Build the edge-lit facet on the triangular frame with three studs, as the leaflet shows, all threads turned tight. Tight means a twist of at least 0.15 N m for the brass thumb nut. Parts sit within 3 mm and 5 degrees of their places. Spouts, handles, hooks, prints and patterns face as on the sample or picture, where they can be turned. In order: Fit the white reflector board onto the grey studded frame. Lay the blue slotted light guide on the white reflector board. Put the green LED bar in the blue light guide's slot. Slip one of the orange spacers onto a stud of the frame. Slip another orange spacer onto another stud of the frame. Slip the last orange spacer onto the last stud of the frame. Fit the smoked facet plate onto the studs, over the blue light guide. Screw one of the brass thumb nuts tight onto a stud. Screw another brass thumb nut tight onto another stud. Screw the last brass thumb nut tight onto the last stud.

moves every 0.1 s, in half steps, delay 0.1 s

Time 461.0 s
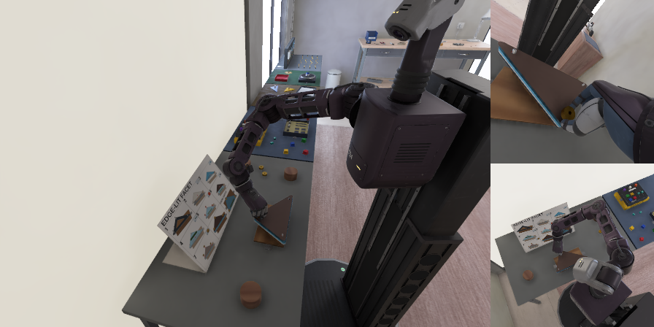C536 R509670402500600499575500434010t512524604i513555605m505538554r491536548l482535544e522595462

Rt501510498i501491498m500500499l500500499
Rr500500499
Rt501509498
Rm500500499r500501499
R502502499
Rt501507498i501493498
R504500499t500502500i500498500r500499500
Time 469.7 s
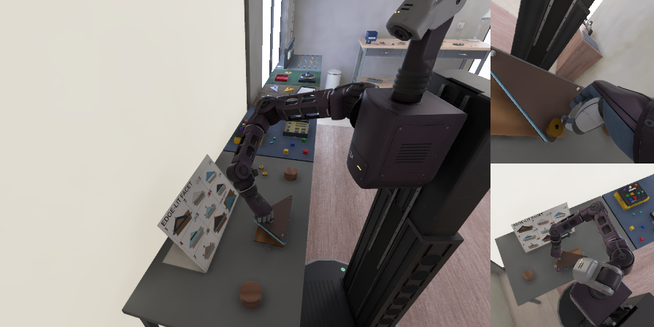C536 R512670396500600500575500433007t514529602i513563605m506536562r492534555l482533550e521596460

R503504534t497483503
R519504528t501478504
R524506524t505474505
R518506530t509474504
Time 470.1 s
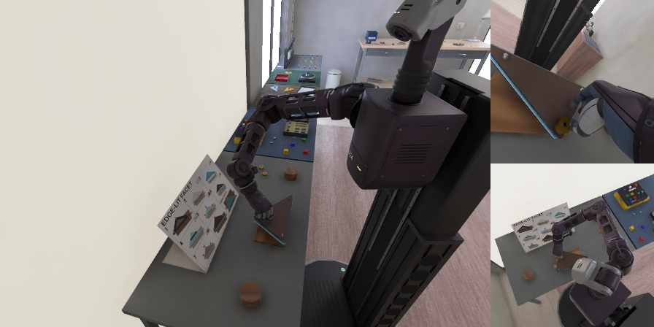C536 R513670400500600500575500434007t498530600i513563605m506536562r492534555l482533550e523596463

R500506527t516474504e505492512
R472506517t523476504e493492492
R463512503t526483503
Rt514498501
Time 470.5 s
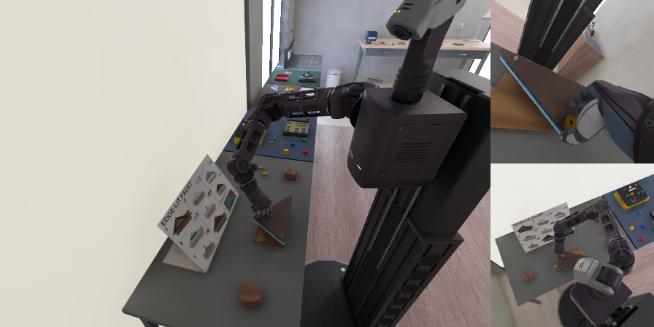C536 R511670403499600500575501434032t511504604i513563605m506536562r492534555l482533550e524595465

Rt501511501
R502500496t495513500
R502500499t494510500
hold
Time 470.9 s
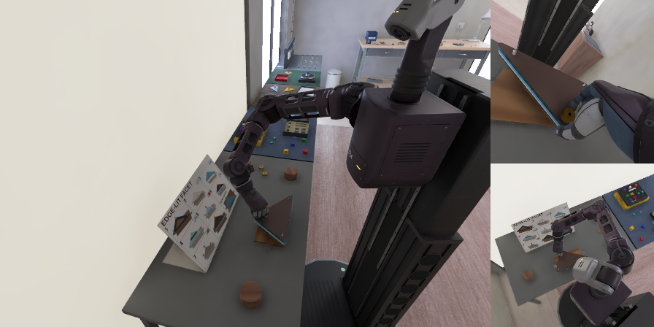C536 R509670403500600500575500433025t515512605i513563605m506536562r492534555l482533550e523595463

hold
Rt500501500
Rt500501500
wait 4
R502502499
hold
hold
Rt500505500i500495500
hold
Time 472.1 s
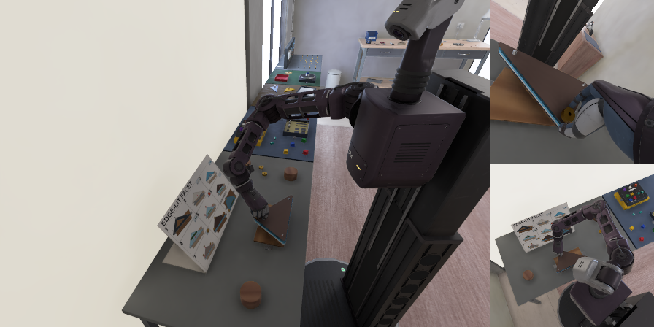C536 R509670403500600500575500433021t513516605i513562605m505536562r492534555l482533550e523595463

Rt500505500i500495500
Rt500505500i500495500
Rt500505500i500495500
Rt500505500i500495500
